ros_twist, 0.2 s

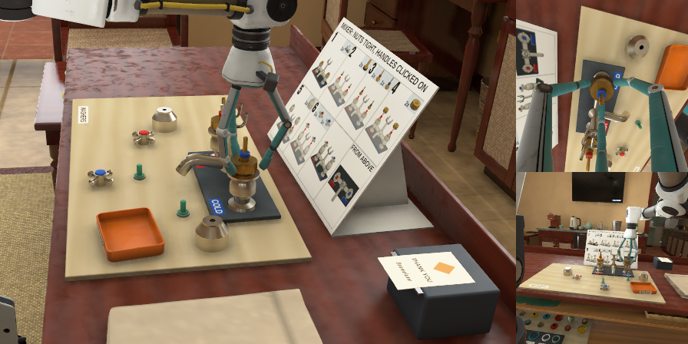R 647 -379 105, -1 0 -100, -91 41 0, 51, tips 0 -32 199, 28 16 200, -28 15 199. Base. Camera 298 -1375 626, 31 83 -45, 94 -33 6

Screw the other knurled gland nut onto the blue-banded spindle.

twist: {linear: {x: 0.000, y: 0.000, z: 0.003}, angular: {x: 0.02, y: -0.01, z: 2.04}}
gripper: {position: 0.052}
thumb: {thumb_x: 0.000, thumb_y: 0.000, thumb_z: 0.000}
index: {index_x: 0.000, index_y: 0.000, index_z: 0.000}
middle: {middle_x: 0.000, middle_y: 0.000, middle_z: 0.000}
cmd_vel: {linear: {x: 0.000, y: 0.000}, angular: {z: 0.00}}
